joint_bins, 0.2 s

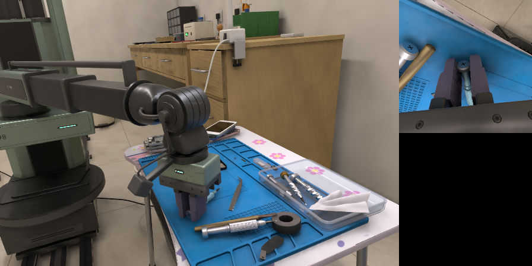R joints -27 204 207 0 -90 -99, 775 364 16, 0 0 -100, -81 -59 0, 15. Torso joints 199. Camera 1170 236 303, -88 34 -33, 38 92 -7

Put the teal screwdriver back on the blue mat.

128 128 128 128 128 128 81 128
